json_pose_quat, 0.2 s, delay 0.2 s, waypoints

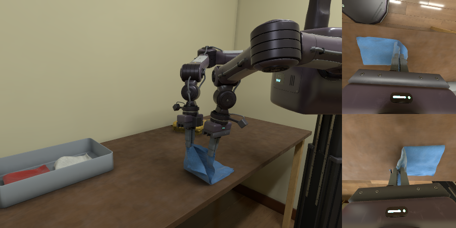R 470 -55 932, 1 15 -99, -77 -63 -10, 8. L 402 30 932, 14 -2 -99, 77 63 10, 2. Base. Camera 618 780 1271, -8 -97 -25, -100 8 2
{"right": {"position": [0.470, -0.055, 0.932], "rotation": [0.068, -0.902, 0.425, 0.029], "gripper": 0.008}, "left": {"position": [0.402, 0.030, 0.932], "rotation": [0.071, 0.429, 0.900, 0.020], "gripper": 0.002}, "base": [0.000, 0.000, 0.000]}

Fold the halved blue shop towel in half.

{"right": {"position": [0.456, -0.066, 0.936], "rotation": [0.076, -0.902, 0.424, 0.028], "gripper": 0.007}, "left": {"position": [0.389, 0.019, 0.933], "rotation": [0.074, 0.429, 0.900, 0.029], "gripper": 0.000}, "base": [0.000, 0.000, 0.001]}
